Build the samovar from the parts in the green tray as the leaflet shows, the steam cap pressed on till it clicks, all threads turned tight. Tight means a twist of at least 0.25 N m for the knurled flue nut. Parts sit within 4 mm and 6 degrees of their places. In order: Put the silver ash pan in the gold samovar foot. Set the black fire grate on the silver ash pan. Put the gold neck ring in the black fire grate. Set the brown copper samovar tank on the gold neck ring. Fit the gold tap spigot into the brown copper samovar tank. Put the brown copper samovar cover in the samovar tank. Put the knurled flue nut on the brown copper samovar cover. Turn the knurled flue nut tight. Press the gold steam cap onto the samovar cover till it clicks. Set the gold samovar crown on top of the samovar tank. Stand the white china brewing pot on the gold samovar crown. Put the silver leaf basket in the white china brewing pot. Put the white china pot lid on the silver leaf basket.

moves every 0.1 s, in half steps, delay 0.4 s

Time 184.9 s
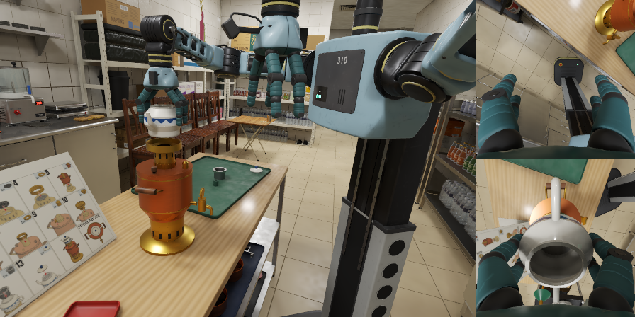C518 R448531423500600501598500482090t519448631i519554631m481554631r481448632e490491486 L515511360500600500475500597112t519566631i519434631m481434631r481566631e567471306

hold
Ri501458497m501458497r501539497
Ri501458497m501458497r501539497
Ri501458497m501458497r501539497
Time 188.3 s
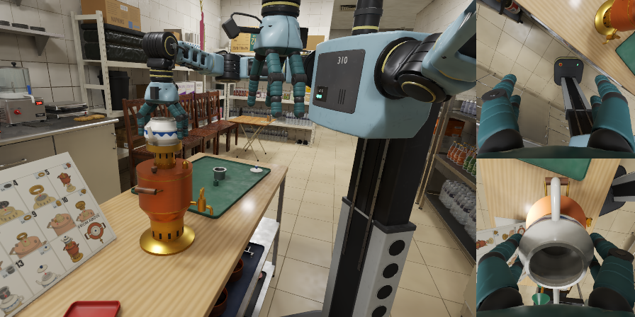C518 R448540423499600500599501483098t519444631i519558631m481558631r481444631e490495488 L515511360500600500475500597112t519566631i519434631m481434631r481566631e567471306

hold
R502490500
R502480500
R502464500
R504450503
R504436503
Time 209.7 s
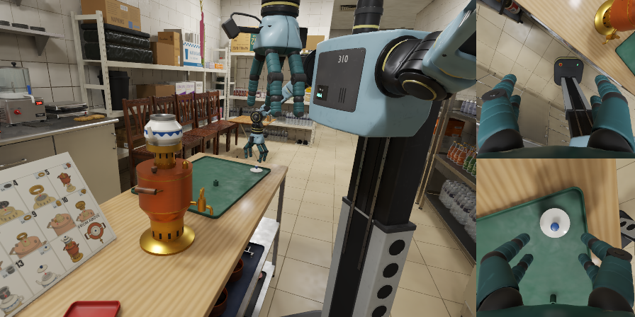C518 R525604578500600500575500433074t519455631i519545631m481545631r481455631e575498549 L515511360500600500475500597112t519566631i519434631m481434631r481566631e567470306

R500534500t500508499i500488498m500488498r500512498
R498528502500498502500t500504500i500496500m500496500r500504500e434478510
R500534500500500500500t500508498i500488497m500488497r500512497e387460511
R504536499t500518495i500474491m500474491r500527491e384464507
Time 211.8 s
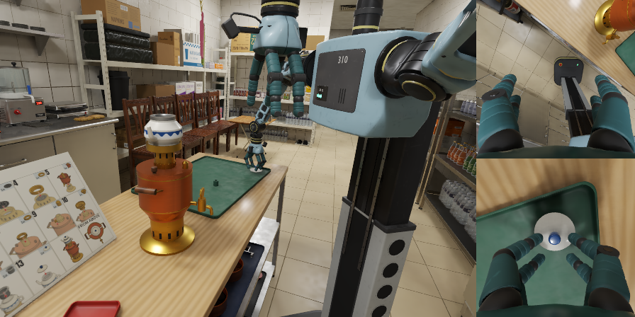C518 R525618578500600500575500433036t519474631i519526631m481525631r481475631e552496551 L514511360500600500475500597112t519566631i519434631m481434631r481566631e567470307

Rt500504500i500495500m500495500r500505500
Rt500505500i500495500m500495500r500505500
Rt500506500i500495500m500495500r500505500
Ri500495500m500495500r500505500
Rt500505500i500495500m500495500r500505500
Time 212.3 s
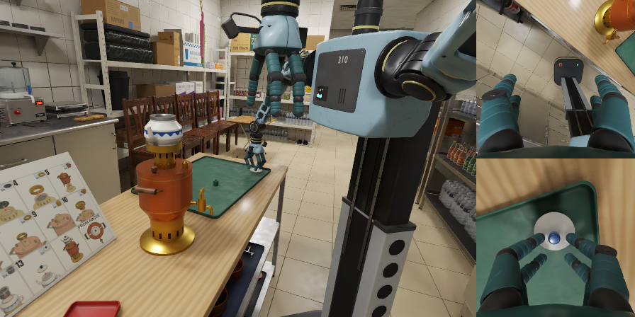C518 R525618578500600500575500433029t519477631i519522631m481521631r481478631e552496551 L514511360500600500475500597112t519566631i519434631m481434631r481566631e567470307

Rt500506500i500495500m500495500r500505500
Rt500503500i500495500m500495500r500505500
Rt500500499i500500499m500495500r500505500
Ri500500499m500495500r500505500
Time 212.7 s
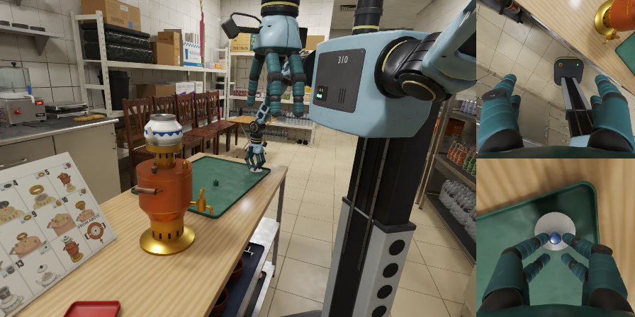C518 R525618578500600500575500433018t519483631i519517631m481516631r481484631e552496551 L514511360500600500475500597112t519566631i519434631m481434631r481566631e567470307

Rm500495500r500505500
Rm500495500r500505500
Ri500498500m500499500r500501500
Rt500505498i500491497m500493496r500507496
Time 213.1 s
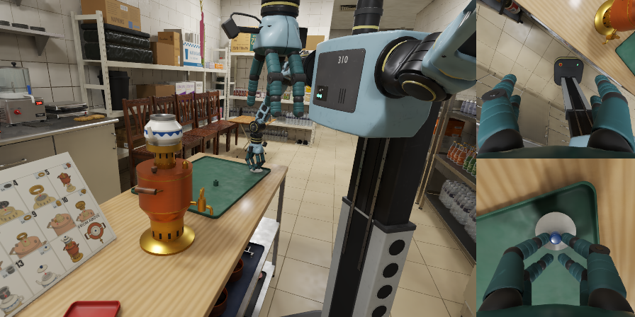C518 R525617578500600500575500433016t519484631i519516631m481511631r481489631e552496551 L514511360500600500475500597112t519566631i519434631m481434631r481566631e567470307

Rt500510496i500484494m500486492r500514492
R502496498t500513495i500481492m500482490r500517490
R504488499
R500474498i500482492
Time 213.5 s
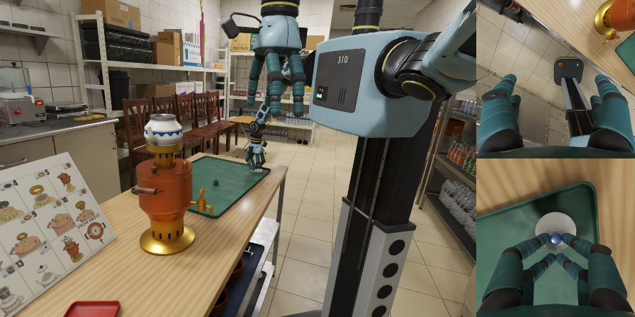C518 R525618578500600500575500433016t519484631i519516631m481507632r481493631e552496551 L514511360500600500475500597112t519566631i519434631m481434631r481566631e567470307

R488454496
R469436491
R442422485
R416418477
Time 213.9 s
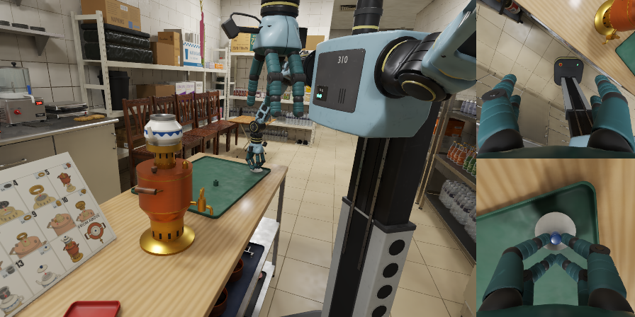C518 R525617578500600500575500433012t519486630i519514631m481505630r481495630e553496551 L514511360500600500475500597112t519566631i519434631m481434631r481566631e567470307

R394418468
R383422460
R378424451
R379426443
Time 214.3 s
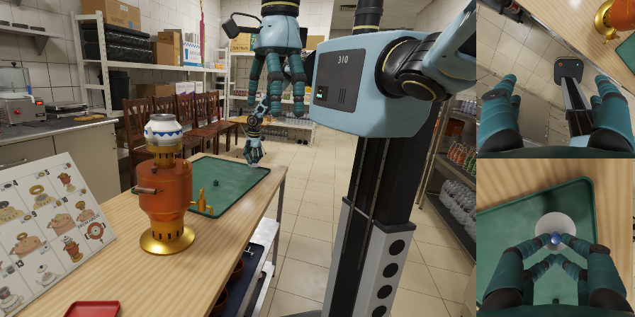C518 R520608577500600500574500433012t519486630i519514631m481505630r481495630e557491551 L515511360500600500475500597112t519566631i519434631m481434631r481566631e567470307

R382426436
R387426430
R390426427
R393426421
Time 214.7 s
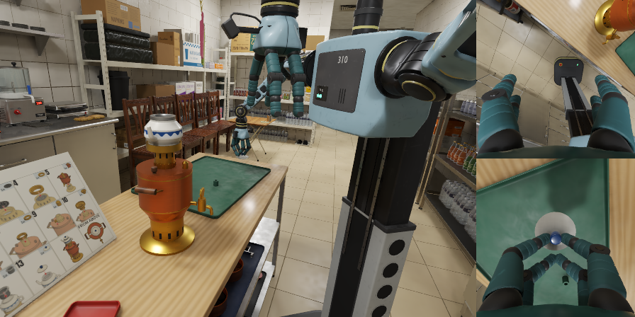C518 R502596571500600500574500433012t519486630i519514631m481505630r481495630e555488551 L514511360500600500475500597112t519566631i519434631m481434631r481566631e567470307

R397426416
R400426410
R407426407
R410426401
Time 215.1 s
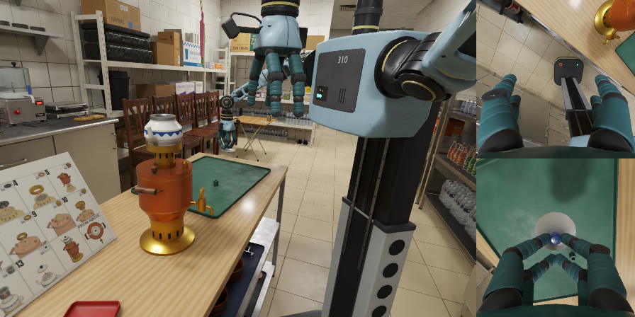C518 R484585561500600500574500433012t519486630i519514631m481505630r481495630e550489551 L515511360500600500475500597112t519566631i519434631m481434631r481566631e567470306

R414426398
R419426395
R426426390
R430426386
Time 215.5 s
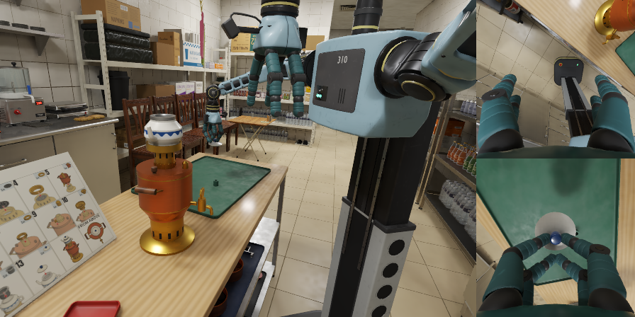C518 R469574548500600500574500433012t519486630i519514631m481505630r481495630e542492549 L514511360500600500475500597112t519566631i519434631m481434631r481566631e567470307

R437426383e423508460
R441426382e422502454
R445426379
R452426375
